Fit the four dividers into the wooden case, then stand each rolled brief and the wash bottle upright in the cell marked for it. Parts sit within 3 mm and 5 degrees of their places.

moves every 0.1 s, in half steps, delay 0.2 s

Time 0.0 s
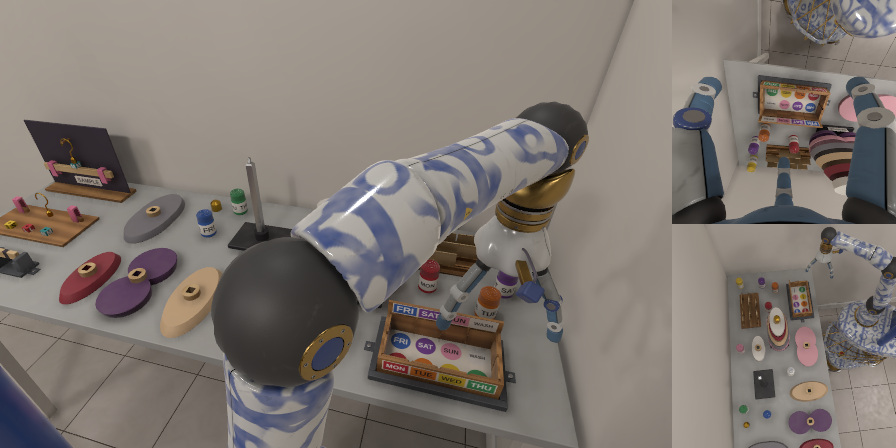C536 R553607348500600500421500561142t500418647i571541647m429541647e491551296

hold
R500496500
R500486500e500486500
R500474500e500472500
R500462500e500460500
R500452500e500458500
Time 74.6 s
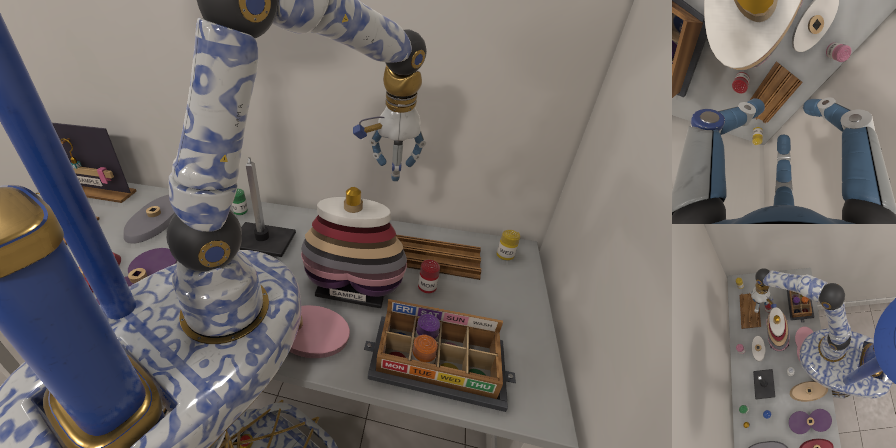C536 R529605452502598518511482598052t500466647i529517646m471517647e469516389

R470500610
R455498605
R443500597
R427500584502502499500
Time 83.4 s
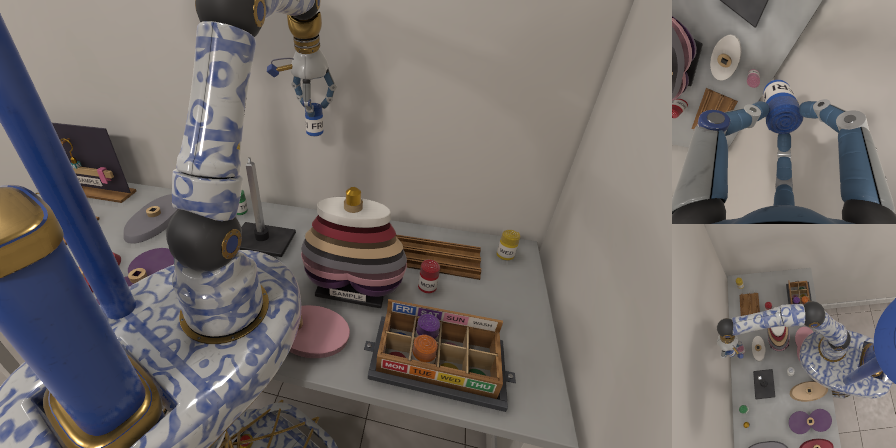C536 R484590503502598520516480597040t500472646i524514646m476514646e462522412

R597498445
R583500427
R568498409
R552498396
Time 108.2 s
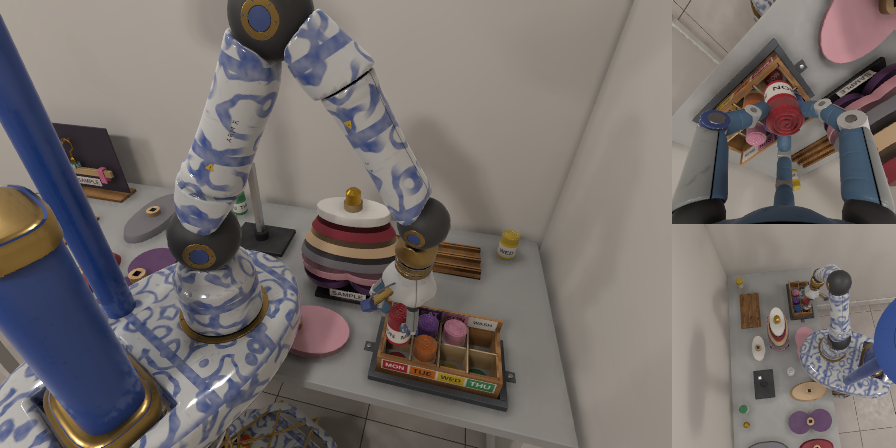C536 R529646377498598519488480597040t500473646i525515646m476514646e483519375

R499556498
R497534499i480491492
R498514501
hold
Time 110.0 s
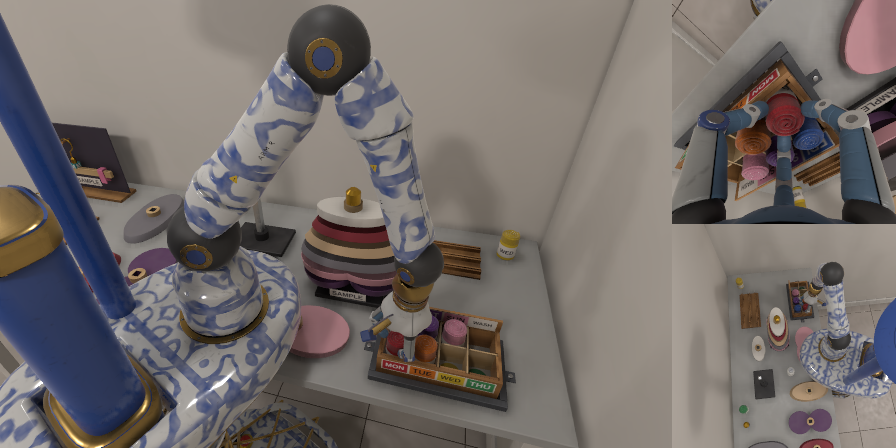C536 R529664377498598520489480597044t500471647i526516646m474515647e497528373

Rt500497500i503502500m497502500
Rt500497500
Ri501500500
hold
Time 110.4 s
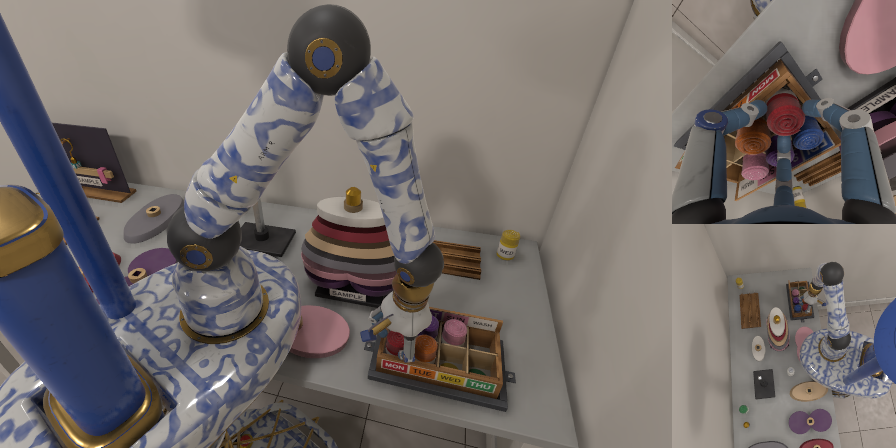C536 R529664377498598520489480597048t500469647i528517646m472516647e497528373

R500490500t500499500
R500476500
R500454500500502500500
R498428501500504500500
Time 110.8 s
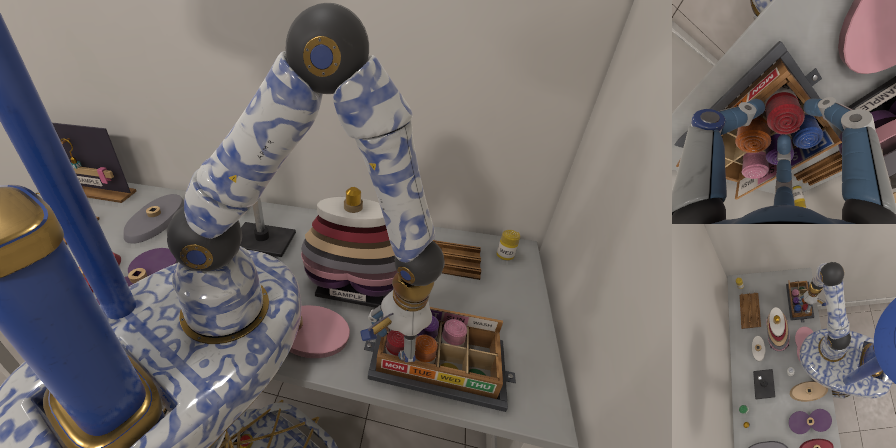C536 R529662377498598520488480597052t500466647i529517646m470517647e497528373

R497406503500506500500
R492396507500508500500
R487396509500510500500
R478398515501512502500
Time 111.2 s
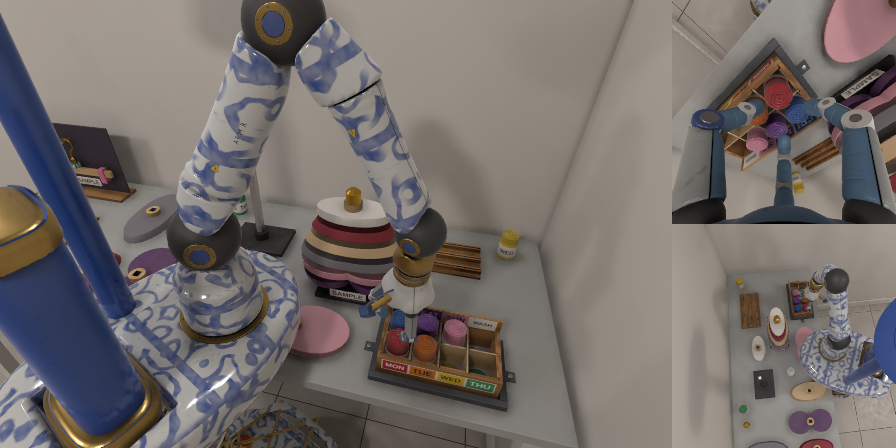C536 R528646377499598520492480598052t500466647i529517646m470517647e484520376

R467402521501514502500
R454412531501514502500
R440430538500514500500
R427454545501514502500
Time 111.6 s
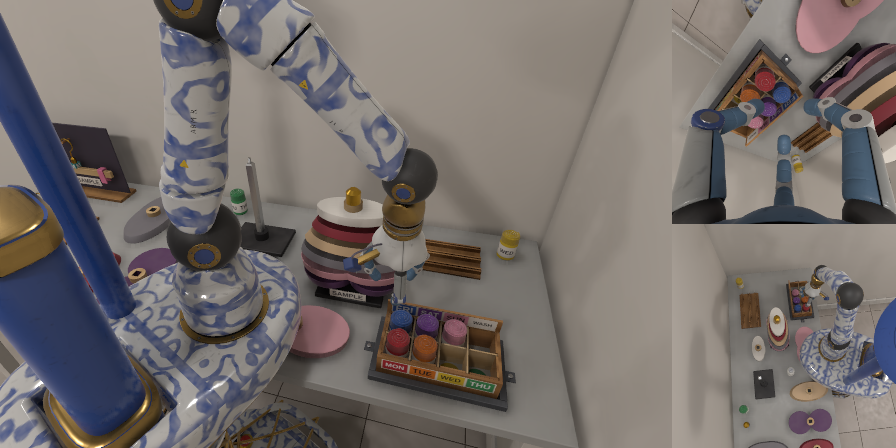C536 R523625381501598520501480598052t500466647i529517646m470517647e462512374

R432476541501512502500
R448490533501508502500
R471498520501504502500
R488500507
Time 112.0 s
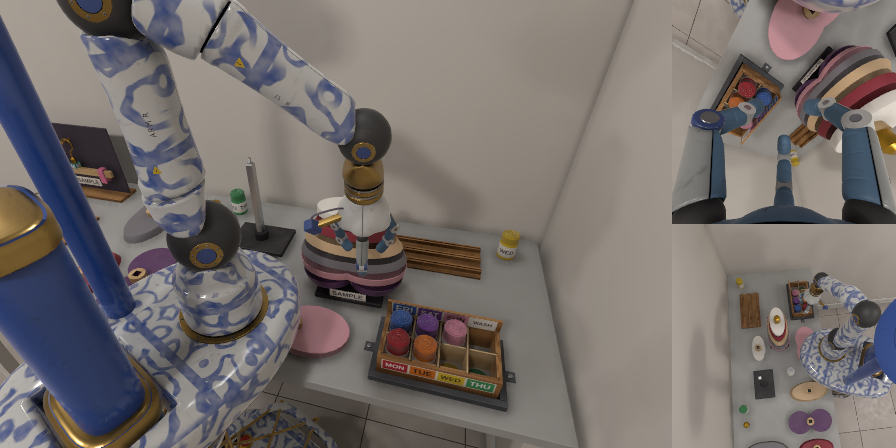C536 R509616389503598519510481598052t500466647i529517646m470517647e440511369

hold
R500500500
hold
B502496500
B506485500
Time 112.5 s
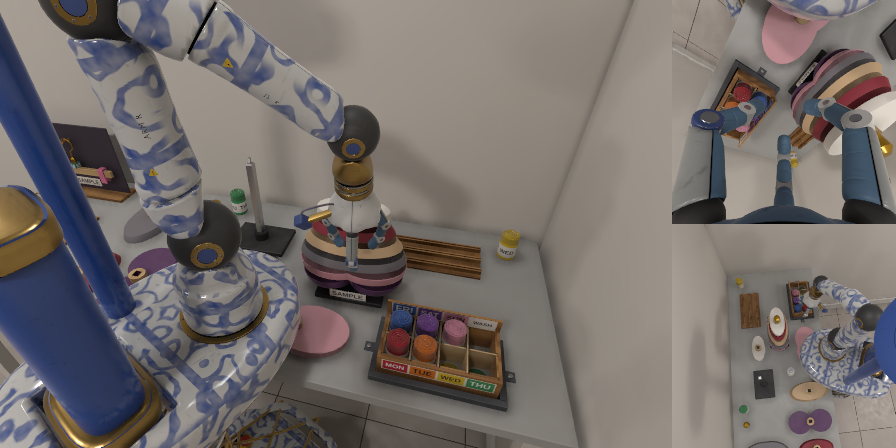C536 R506616390502598519511480597052t500466647i529517646m470517647e436512368

B512470500
B517458500
B519453500
B518456500
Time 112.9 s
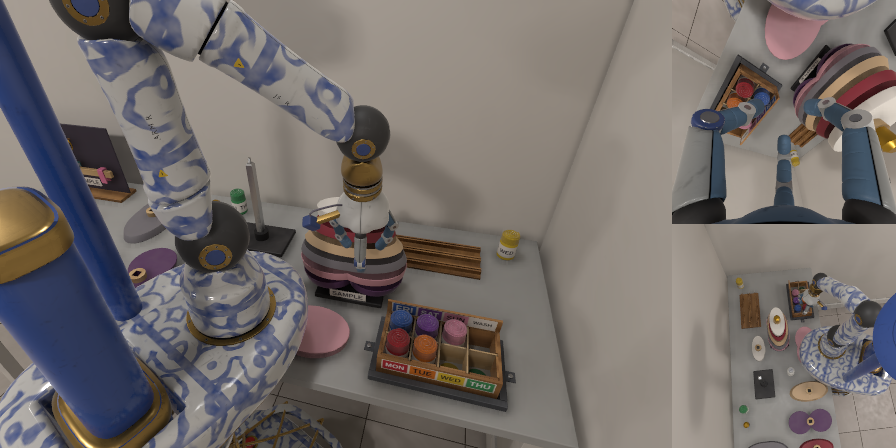C536 R512616389502598519511480597052t500466647i529517646m470517647e443512366

B514466500
B507481500
hold
hold
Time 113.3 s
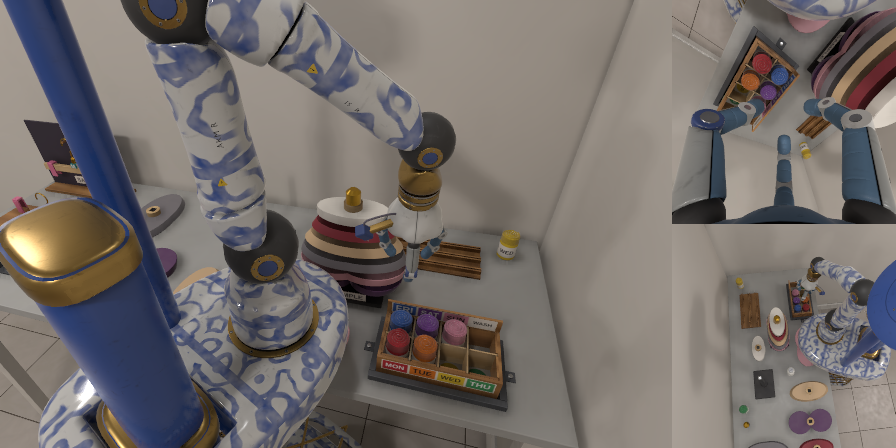C536 R532617383502598520511480597052t500466647i529517646m470517647e461512361

hold
hold
hold
hold
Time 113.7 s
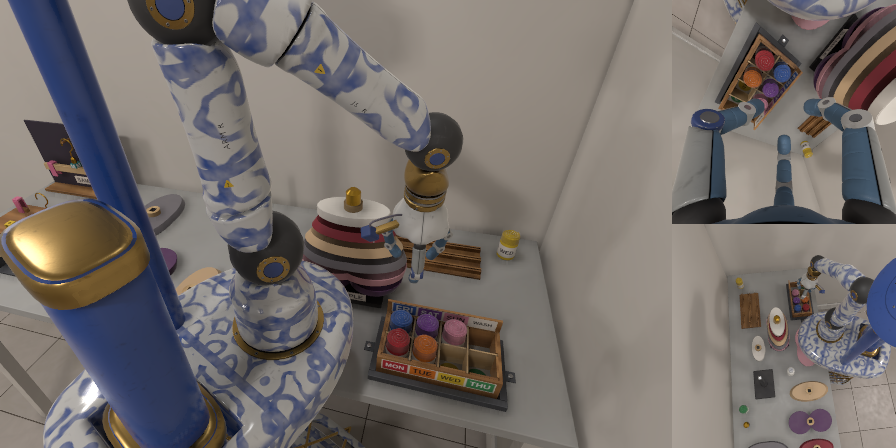C536 R532616383502598519511480597052t500466647i529517646m470517647e462512360

hold
Re501500487
Re504502471
Re503504464
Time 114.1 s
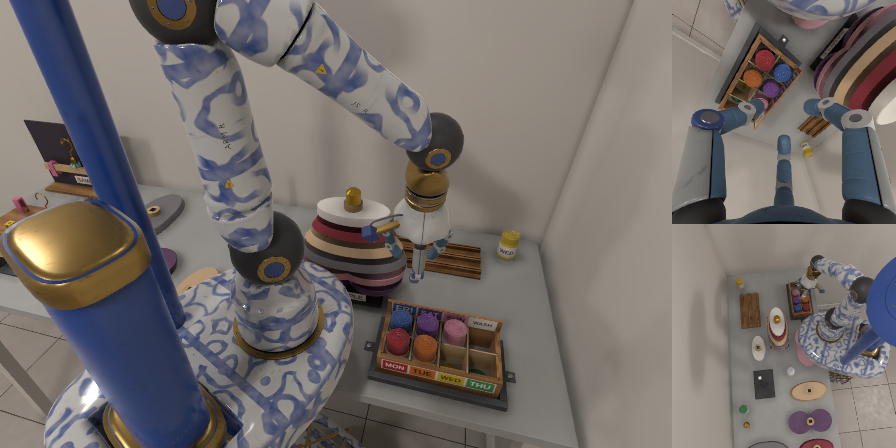C536 R532616383502598519511480597052t500466647i529517646m470517647e463512360

Re505504464
Re506504461
Re508506458
R501500502e509510456
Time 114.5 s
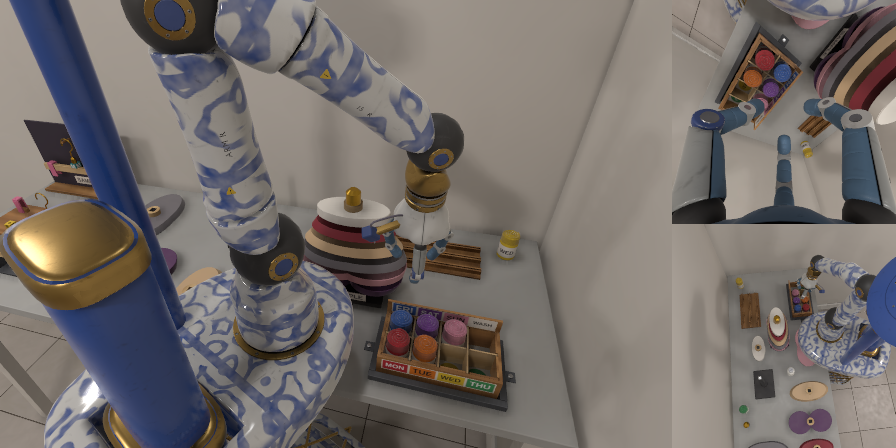C536 R532616383502598519511480597052t500466647i529517646m470517647e463512354

Re511512451
Re513514446
Re514516443
Re517520440
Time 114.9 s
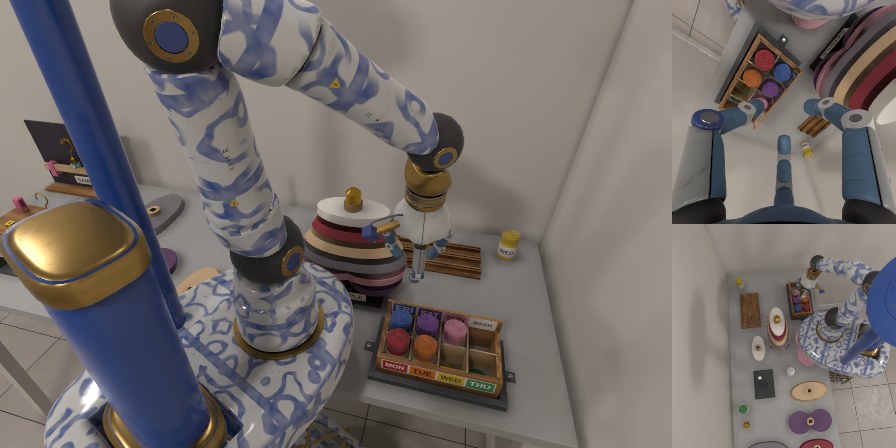C536 R532616383502598519511481597052t500466647i529517646m470517647e465514344

Re520524434
R501498502e525528432
R499498503502498499500e529534431
R499494503502500499500t500504500i497498500m504498500e524534439
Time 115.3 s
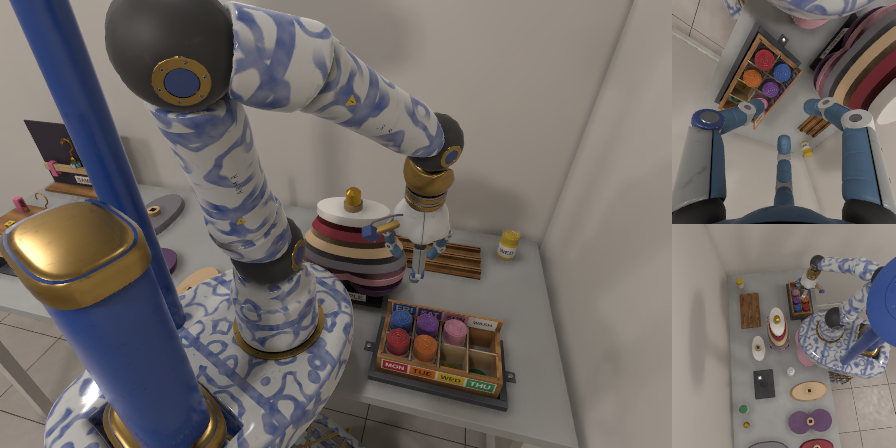C536 R532616383502598519511481597052t500466647i529517646m470517647e469518332

R498480501500504500500t500504499i496497499m505497498e507522463
R495458508498508501500t500501500i499500500m502499500
R483434524500514500500t500502499i498499499m503498499
R470432544500518500500t500507498i492496498m508495498
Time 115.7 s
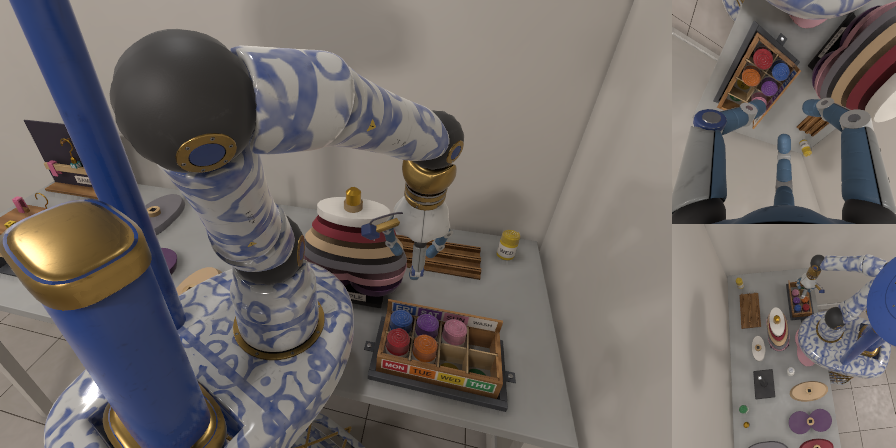C536 R532615383503598520512480597047t500469647i527516646m473516647e473524320

R453452567500520500500t500501500i500500501m500499500
R440478583501520502500t500503499i496497499m504497498
R431492587501518502500t500497501i503502501m496502501
R425498585503516501500t500498501m497502501e501486530
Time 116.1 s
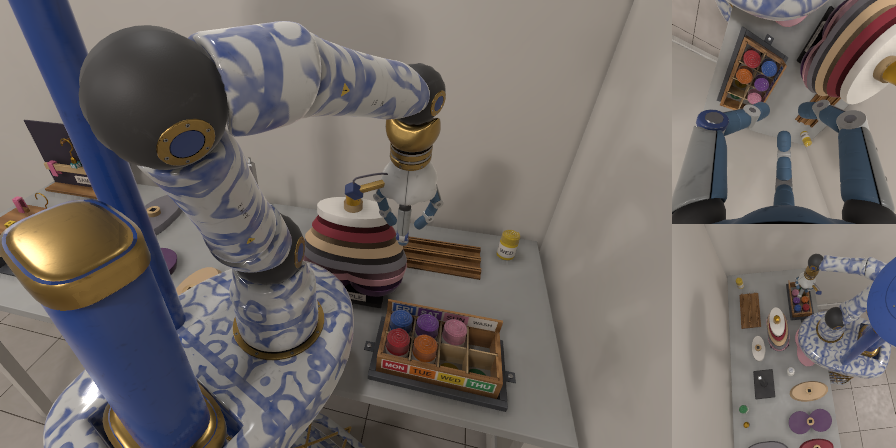C536 R526602391506598518523481595036t500473645i523513645m478513645e468523322

R420502580503516501500e502486527
R416502575503516501500e501486530
R411500571503518503500e500486532
R408500568503518503500
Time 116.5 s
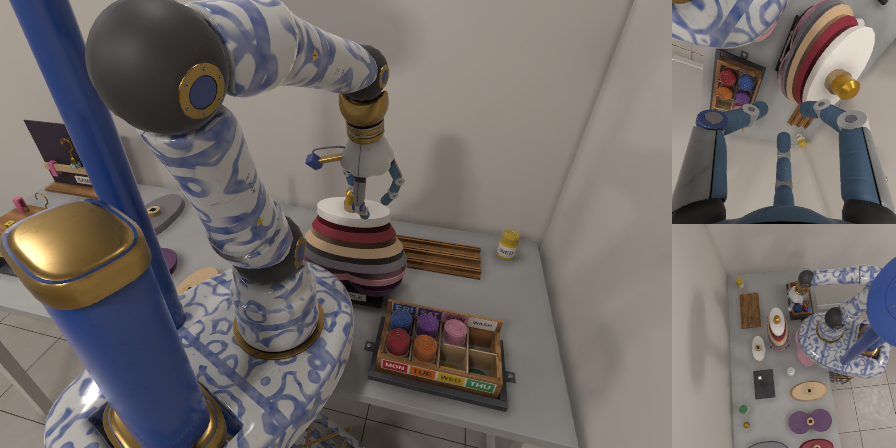C536 R511601409508598517535481592043t500470646i525515646m475514646e467520329

R404502563503516503500
R402502557501516502500
R397502550501516502500e506486538
R395500545501516504500e509488539
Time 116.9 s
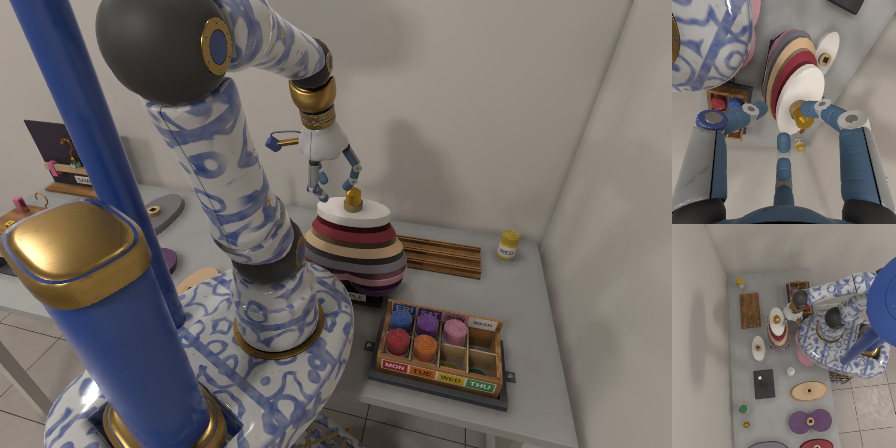C536 R492601423511598517547480586044t500470647i526515646m474515646e466516336

R392502537503516503500e504488539
R392504531501518504500
R389510524501522504500
R398526518501524502500
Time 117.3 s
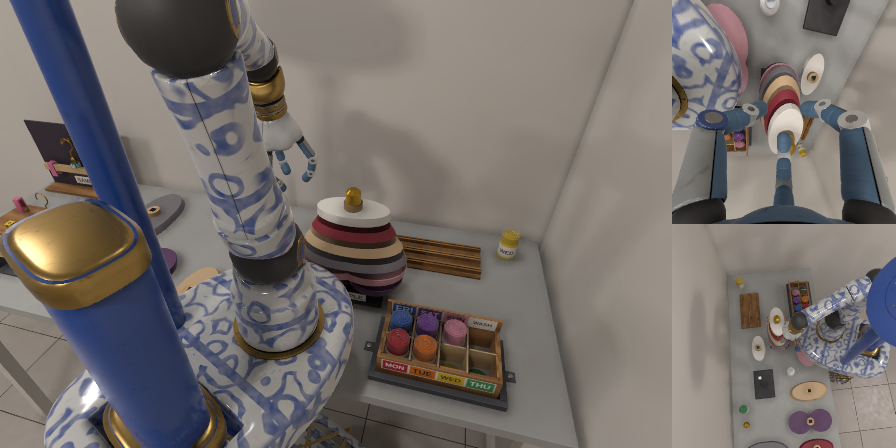C536 R470601432513598516557480580044t500470647i526515646m474515646e467514345

R415556513501526502500
R435584510501526504500
R455602507501522504500
R469610503499518503500
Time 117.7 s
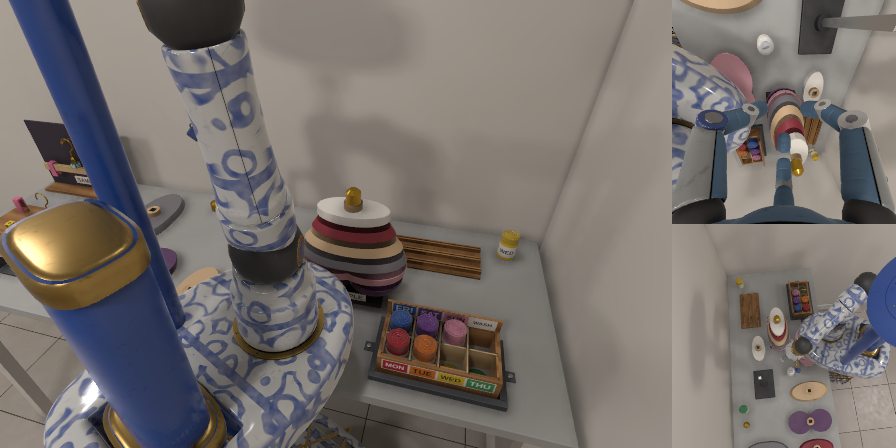C536 R450607435516598514570479569044t500470647i526515646m474515646e466511358

R479612502499516503500
R485612499501514504500
R488610496501512504500
R492598495499510503500
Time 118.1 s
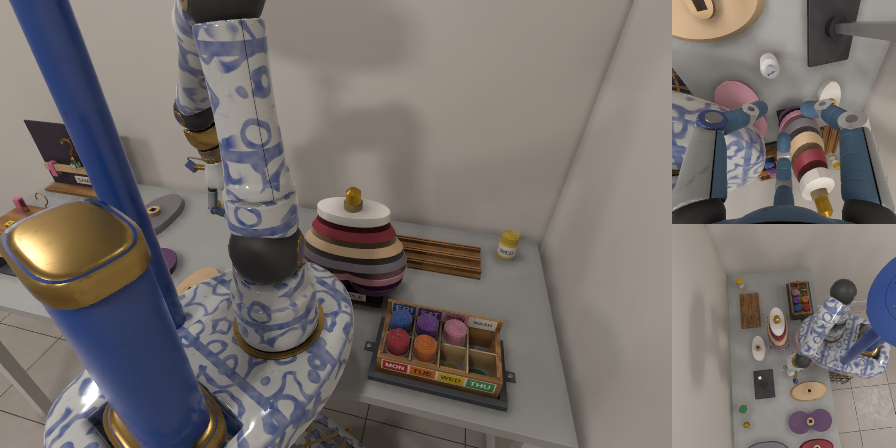C536 R443629437518598511579479557044t500470647i526515646m474515646e468512382

R497574497499508503500
R499546496
R501520497
hold
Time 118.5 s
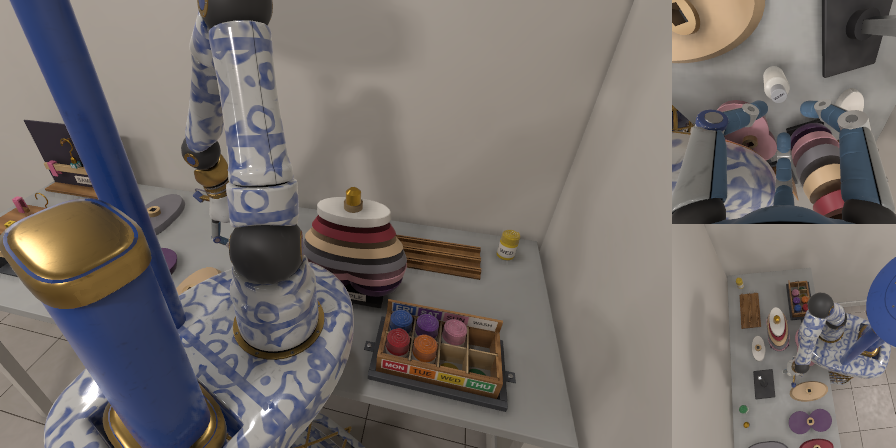C536 R441649437518598510584479551044t500470647i526515646m474515646e465519402

hold
hold
R500510500t500503500i498498500m502499500
R501524502t500504499i496497499m505497499
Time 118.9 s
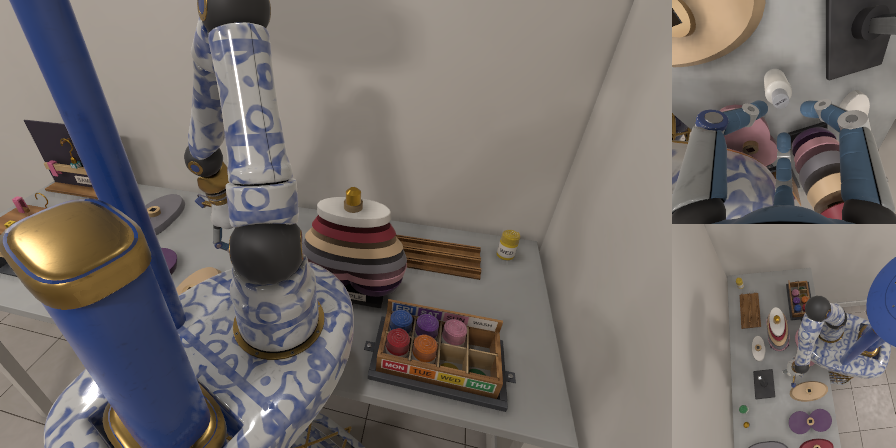C536 R441651436518598510584480550044t500470647i526515646m474515646e464520404

R499542503t500502500i499499500m501499500
R499550503t500503499i497498499m503498499
R500542500t500507498i492495497m508495497
R502528499t500501500i499500500m502499500
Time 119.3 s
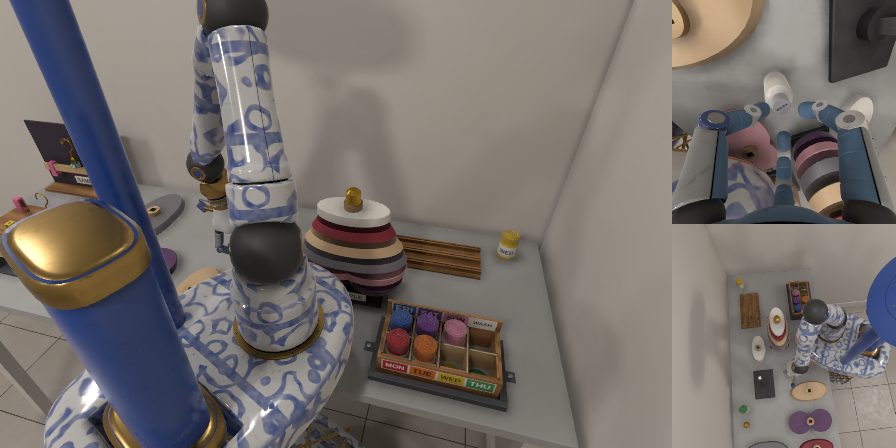C536 R441656437518598510584480550037t500473646i523513646m477513646e462523408

R499514498t500497501i502501501m498502501
hold
R500500500
Ri501501501
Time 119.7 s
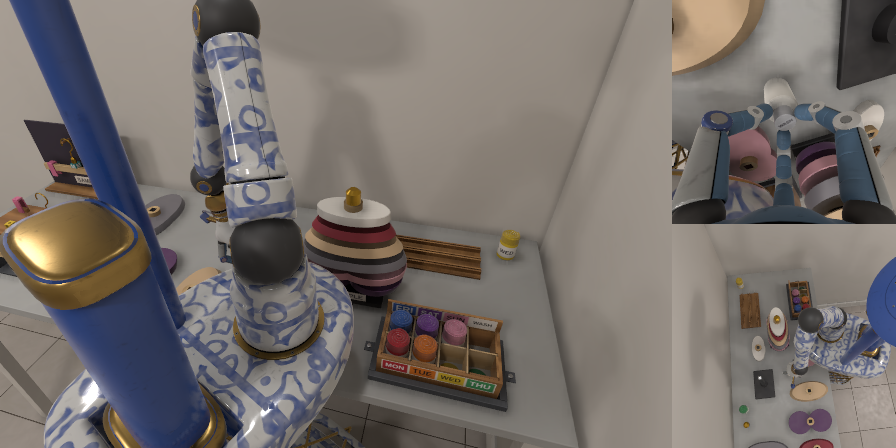C536 R441663437518598510584479550032t500475646i521512645m480511645e458527413

Rt500502500i499500500m501499500
Rt500505500i497498500m503498500
Ri496498500
Rt500505500m503498500
Rt500505500i497498500m503498500
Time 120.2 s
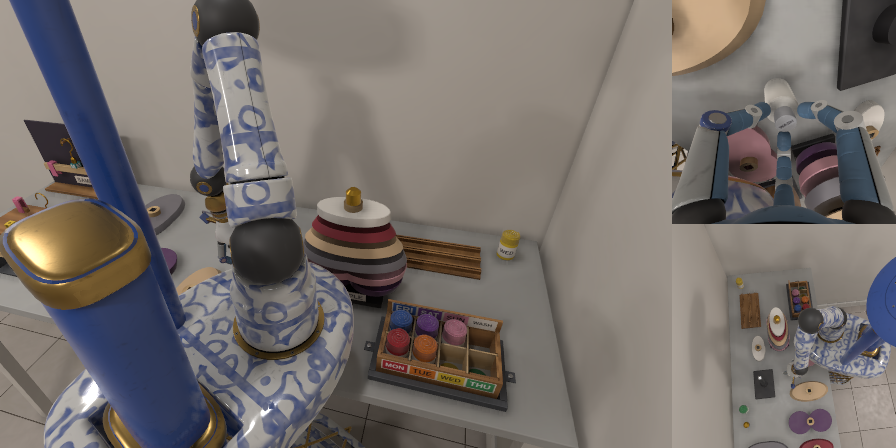C536 R441663437518598511584479550035t500475646i522513646m478513646e458527413

Ri496498500m503498500
Rt500505500i496498500m503498500
Rt500505500i499499500m504498500
Rt500502499i497498499m503498499
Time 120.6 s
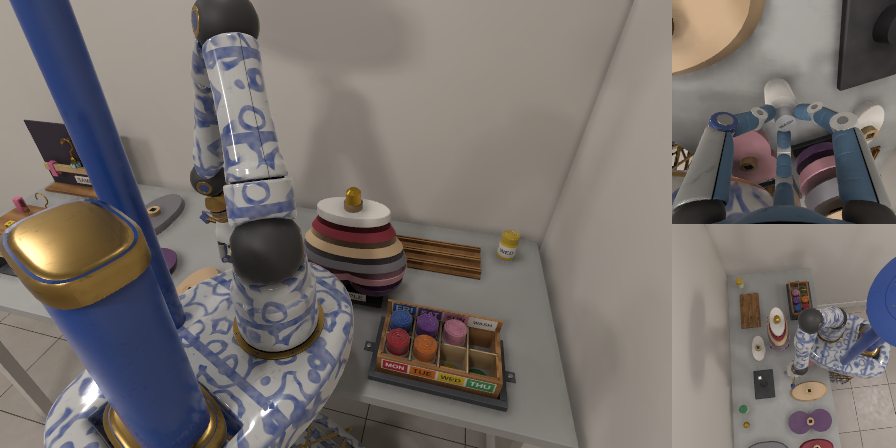C536 R441663437518598511584479550025t500481646i518511647m482511646e458527413

Rt500507496i489494495m510494495
Rt500509495i485491492m513492493
Ri486492493
R500496500
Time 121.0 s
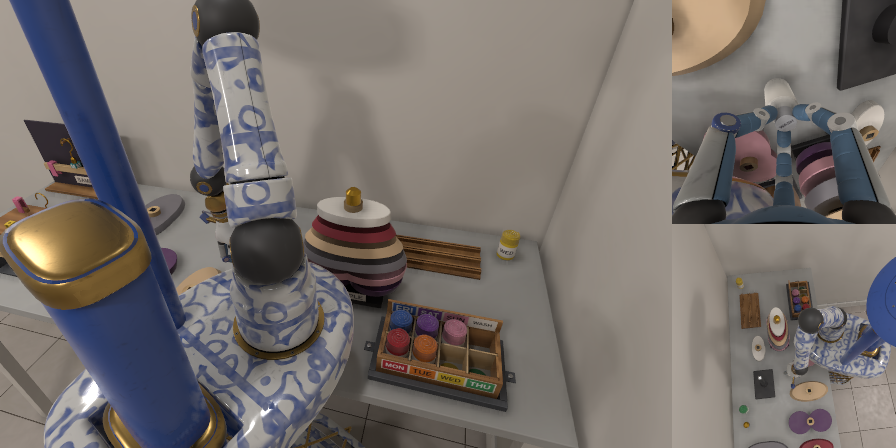C536 R441663437518598511584479550021t500483646i517510646m483510646e458527413

R500482500i488493494
R501464502m513494494
R503434501
R503408501500498500500t500510495i487493493m513494493
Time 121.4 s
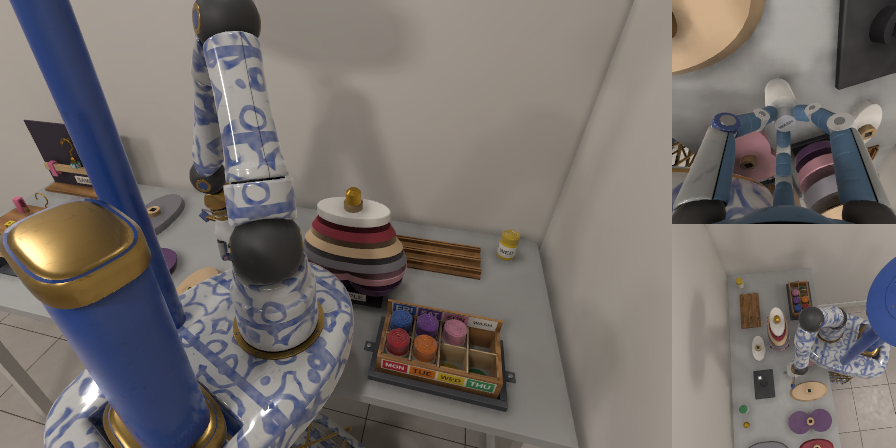C536 R441661437518598510584480550021t500483646i516509646m483509646e459526412

R504394499502496499500t500511495i485492492m515492492
R506390500502494499500t500513494i483491491m517491491
R508388499499494498500t500513493i482490489m518491490
R510388498499494498500
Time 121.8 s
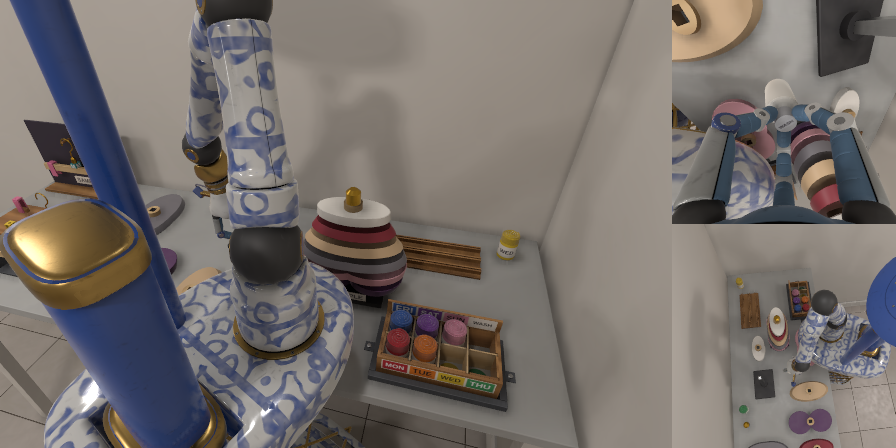C536 R442642437517598512583479552020t500483646i517509646m483509646e466517397

R513390495499494498500
R517390494497494499500
R522390491497494499500
R530392488499492498500
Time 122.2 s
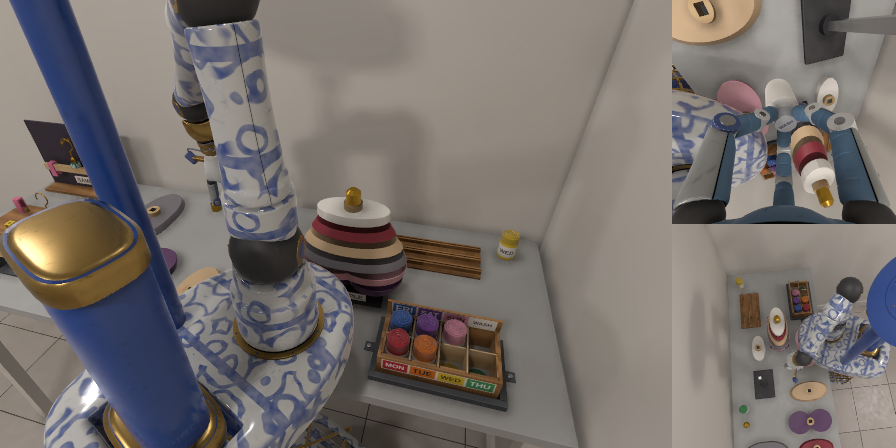C536 R444618436517598513580479556020t500484646i516509646m483509646e467511373

R540396482499490498500
R552404478499490498500
R569426469499488498500
R586452462499488498500
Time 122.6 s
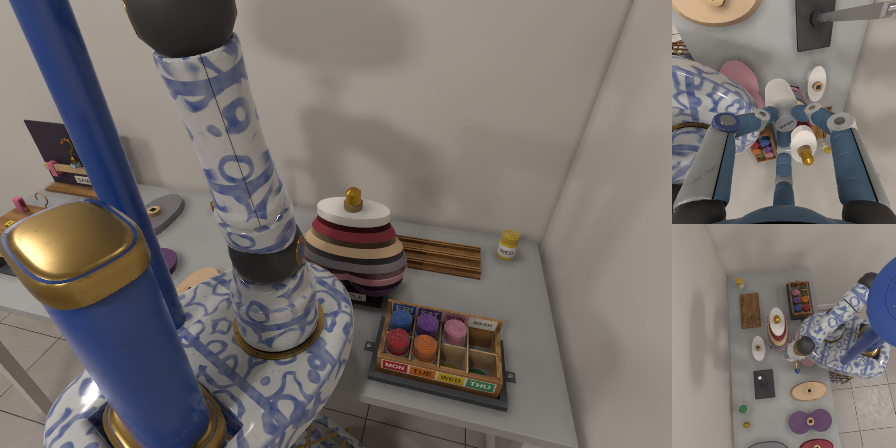C536 R451596433516598513576479561020t500484646i516509646m483509646e465512352

R599476456497490499500
R602492454497492499500
R604498453499494498500
R604500453499494498500
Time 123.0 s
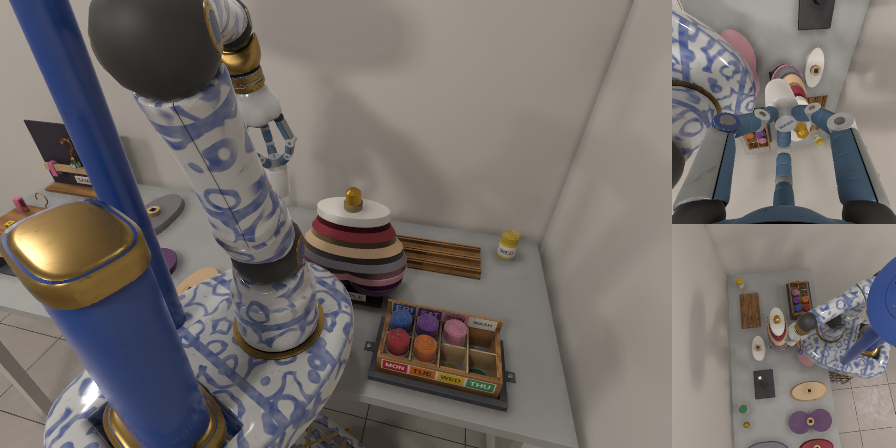C536 R469588425514598514571480567020t500484646i516509646m483509646e465516337

R604500453499494498500e507518463
R604500453499494496500
R606500453499494496500i482491490
R604500453499494496500
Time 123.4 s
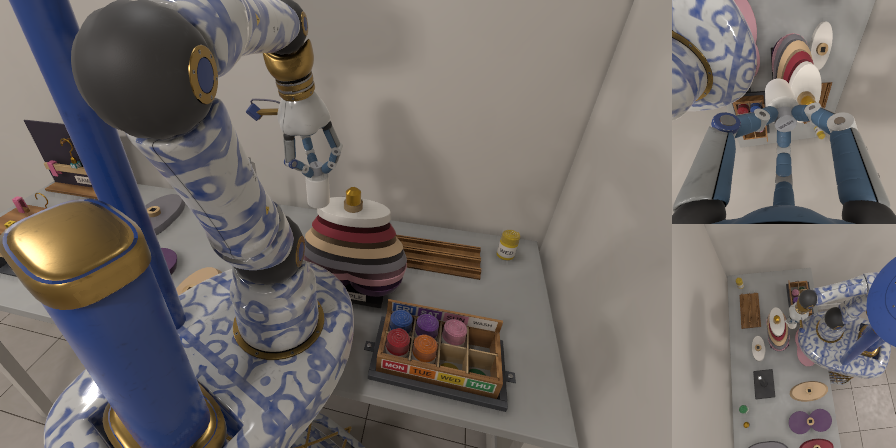C536 R490588416513598516568480571020t500484646i516509646m483509646e465521327

R604500453499494498500
R604500453499494498500
R606500453499494496500e519496504
R606500453499494496500e524494508
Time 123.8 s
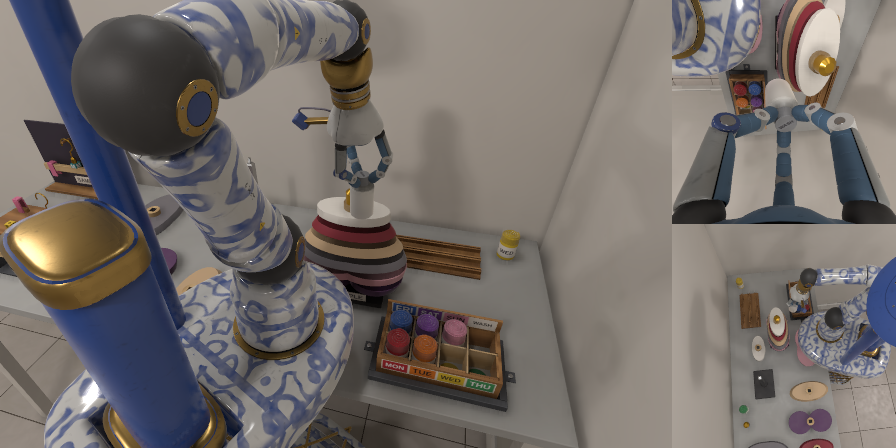C536 R512588406512598517564480574020t500484646i516509646m483509646e466523324

R606500453499494496500e527492513
R604500453497494499500e529490521
R604500453497494499500e533488526
R606502453499494496500e539486528
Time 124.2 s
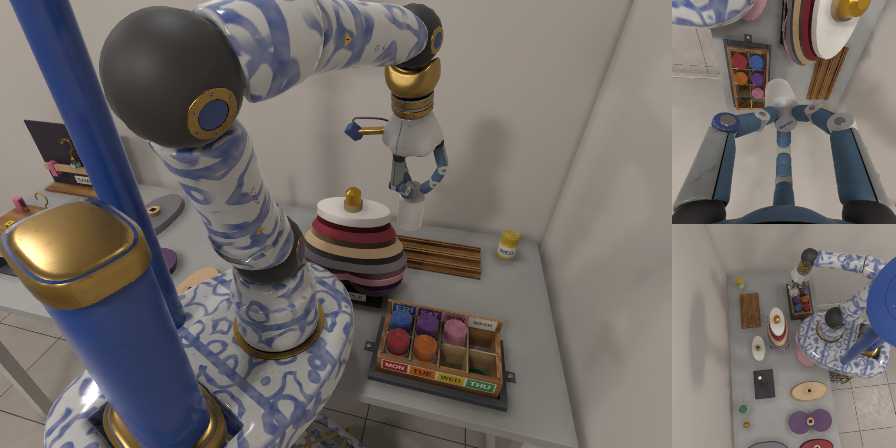C536 R533588397512598517560479577020t500484645i516509646m483509646e471521325

R604512453499492496500e545488528
R600524455499490496500e553492527
R586550462499490496500e558500518
R571574468499490496500e562508506
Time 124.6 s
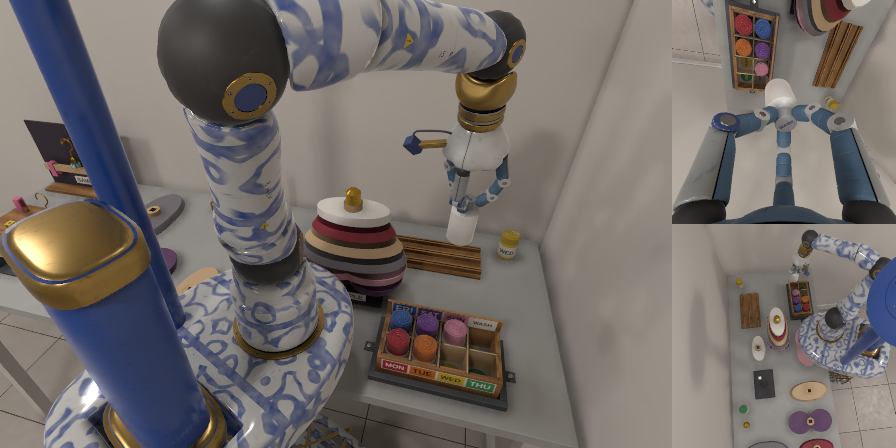C536 R554590387510598518556479581020t500484645i516509646m483509646e479519330

R553594475499490498500e562518495
R538604481499492498500e561524487
R525608488499494496500e558526484
R517608494499494496500e557528487
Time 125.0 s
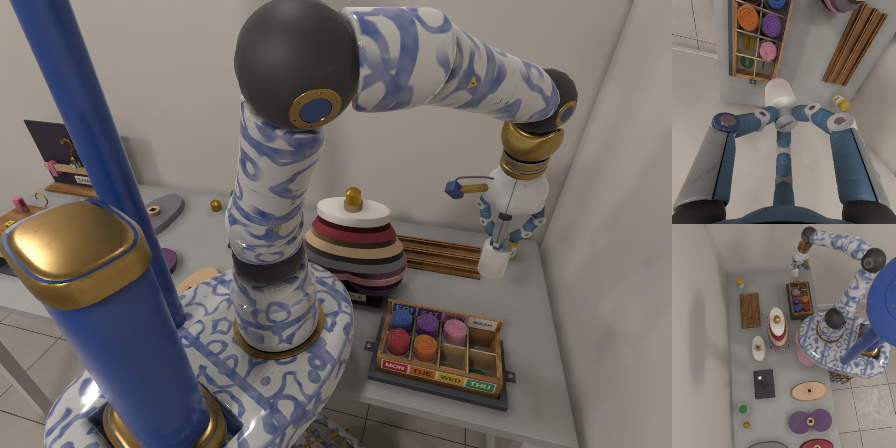C536 R568606381509598519549479584020t500484645i516509646m483509646e492521331

R509608496499494498500
R505602496499494498500
R504578499
R500550500t500512494i482491490m519492489
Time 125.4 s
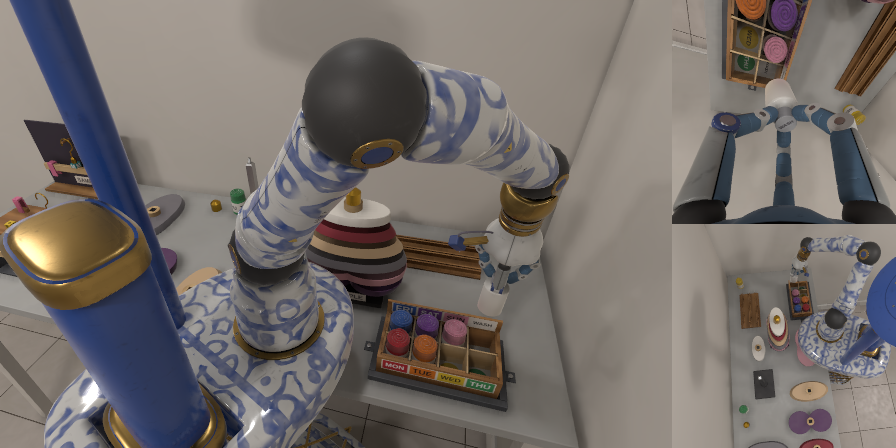C536 R571629380508598519545479587020t500484645i516509646m483509646e505528328

R500524500
hold
hold
hold
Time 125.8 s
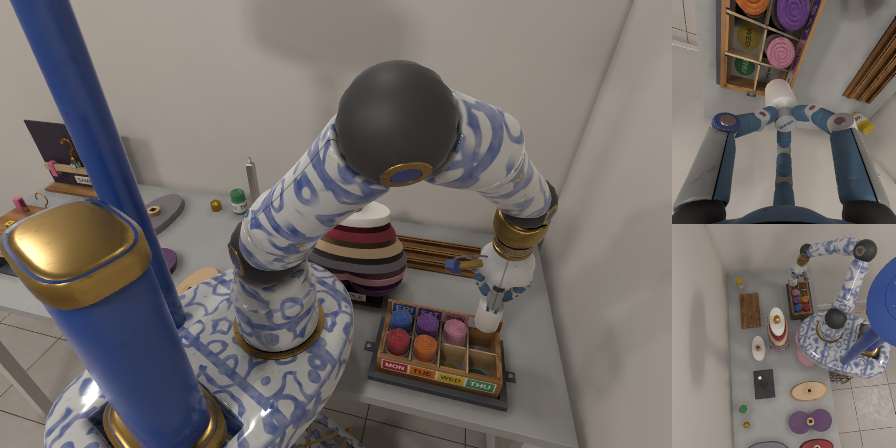C536 R572638380509598519544479587020t500484646i516509646m484509646e511531327

R500508494496500501500
R500522489494500502500
R501548491
R500570496498500501500
R500582500
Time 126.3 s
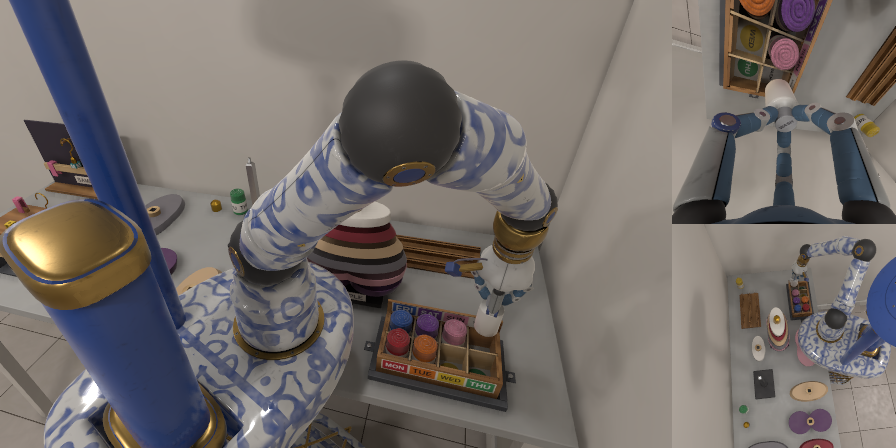C536 R572640379509598517544481588020t500484646i516509646m484509645e513532328

R499582503
R498562501500500500500
R497536499
R499514498
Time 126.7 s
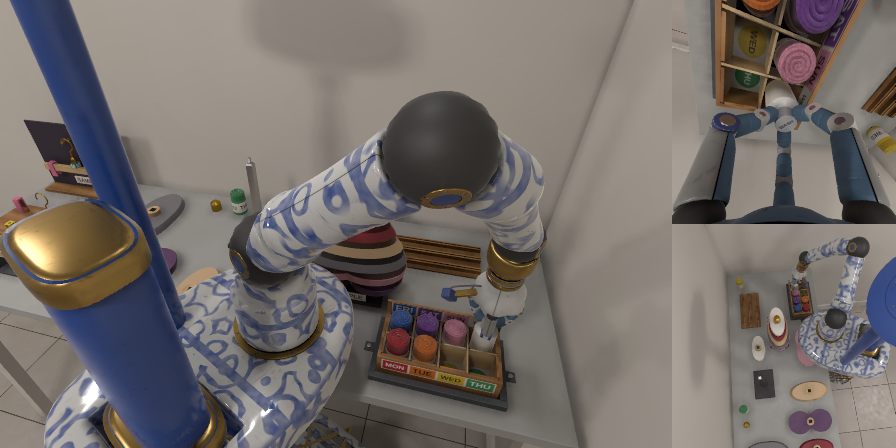C536 R572657378508598516544482588020t500484646i516509646m484509645e523539329

hold
hold
R503502501
hold
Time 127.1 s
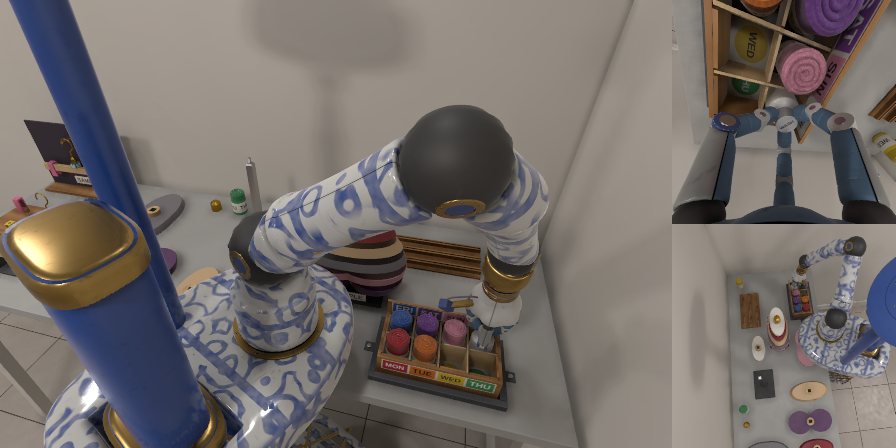C536 R572661378508598516544482588020t500484645i516510646m484510645e525541329

R503500501
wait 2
Rt500506498i490496496m509495496
Rt500499500i499500500m501500500
Ri501500500m499500500
Rt500498500i501501500m499501500
Rt500498500i501501500m499501500
hold
R500500500m499501500
hold
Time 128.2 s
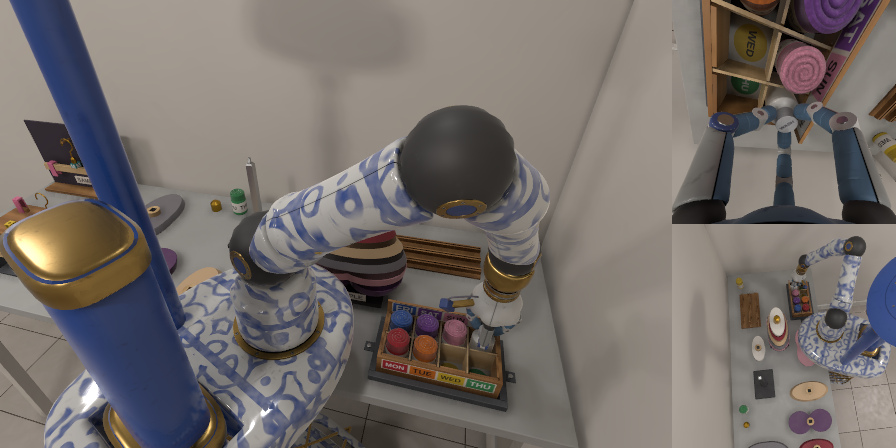C536 R572661378508598516545482588025t500481646i519511646m482511646e526541329

R500490500m501499500
R500474500
R510452509500502500500
R528434523500504500500
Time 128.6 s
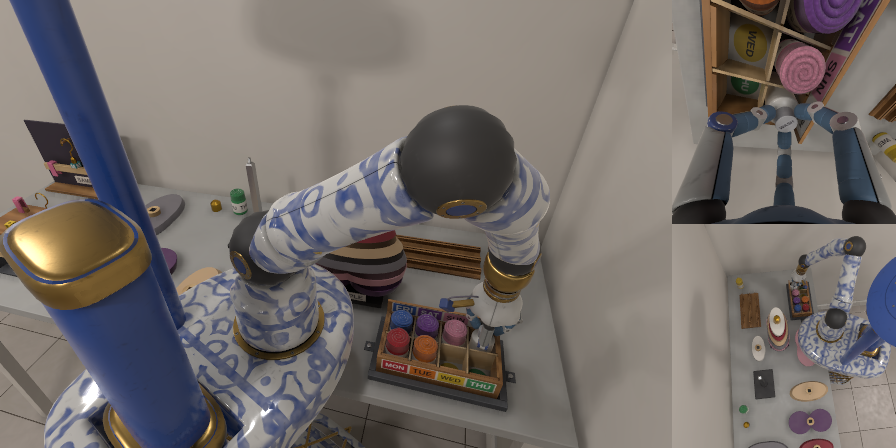C536 R572661378508598516544482588026t500481646i519511646m481512646e525541329

R551440544500506500500t500498500m499500500
R570466565500508500500t500497500i501500500m498501500
R577490584502508499500t500497501e560526556
R570500593502508499500m498501501
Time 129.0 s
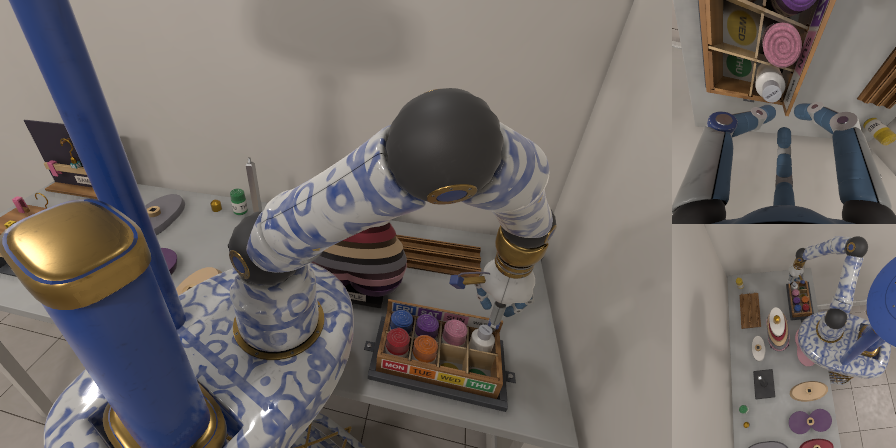C536 R578649383509598516547482587026t500480646i519511646m482510646e523538331

R559500602501508497500
R552502606501508497500t500499500
R546502609499506498500
R542502608499506498500
